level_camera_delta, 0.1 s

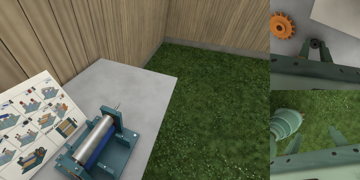R 396 261 206, -1 100 1, 88 0 48, 76. L -618 547 40, 3 100 9, 93 0 -37, 26. Base. Head -6 43. Camera 565, 0 68 73, 100 0 0

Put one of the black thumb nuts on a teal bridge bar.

R500500500 L498486501500500500493 B500500500
